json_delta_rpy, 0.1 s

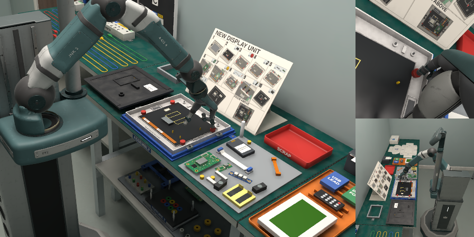R 205 531 59, -7 -25 -96, 28 92 -26, 71, tips 15 -12 123, 15 105 124, 6 44 74. Base. Camera 1170 -359 900, -66 53 -53, 61 79 4

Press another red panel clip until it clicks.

{"arm": {"position": {"x": 0.3, "y": -2.5, "z": -5.9}, "rotation": {"roll": -1.0, "pitch": 0.2, "yaw": -0.3}}}
